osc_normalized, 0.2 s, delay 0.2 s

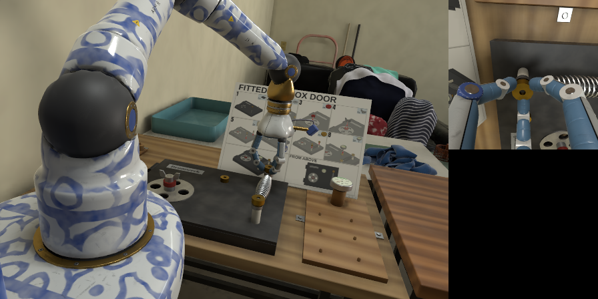R 512 -195 84, 0 0 -100, -89 46 -1, 21, tips 0 -18 145, 14 9 145, -17 10 146. Camera -272 -256 414, 91 22 -35, 27 -96 9

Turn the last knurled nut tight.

[0.000, -0.001, 0.000, -0.002, -0.002, 0.017, 0.79, 0.000, -0.114, 0.057, 0.157, 0.062, 0.100, -0.150, 0.100, 0.107]
